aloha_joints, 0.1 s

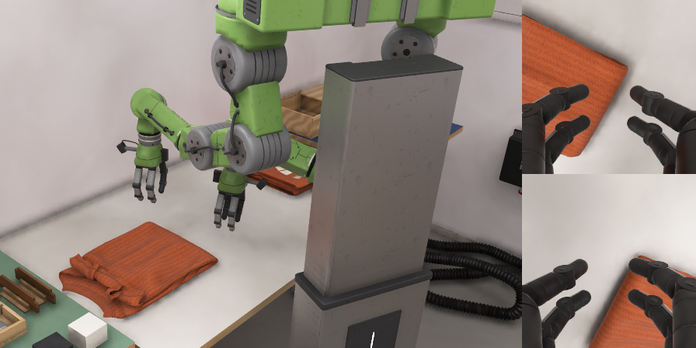R joints -44 1 14 90 140 130 39, 347 98 899, -5 10 -99, -76 64 11, 40, tips 19 -28 146, 18 28 147, -18 28 147, -18 -28 147. L joints 9 -16 72 39 141 117 -89, 498 261 940, 0 0 -100, 76 -65 0, 40, tips 18 28 147, 18 -28 146, -18 -28 147, -18 28 146. Torso joints 838. Base. Camera -988 752 1776, 78 -44 -44, -46 -89 6
[0.153, -0.275, 1.259, 0.681, 2.457, 2.049, -1.547, 0.32, 0.018, 0.028, 0.147, 0.018, -0.028, 0.146, -0.018, -0.028, 0.147, -0.018, 0.028, 0.146, -0.767, 0.019, 0.252, 1.567, 2.442, 2.262, 0.683, 0.32, 0.019, -0.028, 0.146, 0.018, 0.028, 0.147, -0.018, 0.028, 0.147, -0.018, -0.028, 0.147, 0.838, 0.000, 0.000, 0.000]

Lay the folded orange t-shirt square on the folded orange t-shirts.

[0.156, -0.248, 1.215, 0.651, 2.486, 1.981, -1.673, 0.31, 0.018, 0.029, 0.147, 0.018, -0.028, 0.146, -0.018, -0.028, 0.147, -0.018, 0.028, 0.147, -0.817, 0.065, 0.196, 1.535, 2.513, 2.166, 0.949, 0.32, 0.019, -0.028, 0.146, 0.018, 0.028, 0.147, -0.018, 0.027, 0.146, -0.018, -0.028, 0.147, 0.838, 0.000, 0.000, 0.000]
